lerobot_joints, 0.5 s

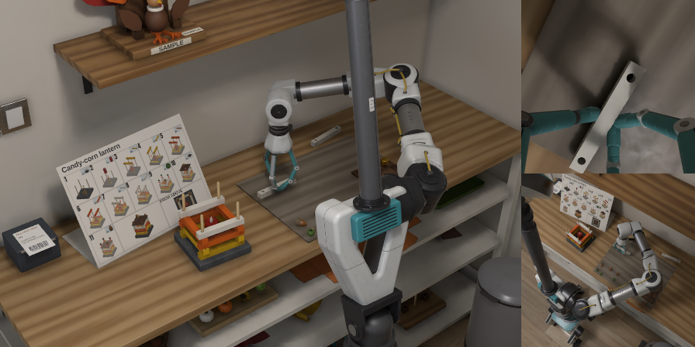R joints 122 35 -111 94 -75 79 51, 581 -94 24, 0 0 -100, -100 -7 0, 10, tips 0 -15 197, 4 9 195, -3 9 195. Torso joints 188. Base. Camera -1100 1053 1482, 69 -45 -57, -54 -84 0
{"j1.pos": 122.3, "j2.pos": 35.1, "j3.pos": -111.2, "j4.pos": 94.3, "j5.pos": -74.9, "j6.pos": 79.5, "j7.pos": 51.1, "grip.pos": 6, "thumb_x.pos": 0.0, "thumb_y.pos": -15.5, "thumb_z.pos": 197.3, "index_x.pos": 3.8, "index_y.pos": 9.0, "index_z.pos": 195.3, "middle_x.pos": -3.1, "middle_y.pos": 9.1, "middle_z.pos": 194.8, "t1.pos": 187.6, "forward.pos": 0.0, "left.pos": 0.0, "turn_left.pos": 0.0}

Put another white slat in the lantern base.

{"j1.pos": 123.8, "j2.pos": 34.8, "j3.pos": -109.6, "j4.pos": 93.9, "j5.pos": -73.4, "j6.pos": 82.0, "j7.pos": 46.2, "grip.pos": 33, "thumb_x.pos": 0.0, "thumb_y.pos": 25.3, "thumb_z.pos": 177.6, "index_x.pos": -34.8, "index_y.pos": -20.1, "index_z.pos": 167.7, "middle_x.pos": 34.1, "middle_y.pos": -20.0, "middle_z.pos": 168.0, "t1.pos": 187.7, "forward.pos": 0.1, "left.pos": 0.0, "turn_left.pos": 0.0}
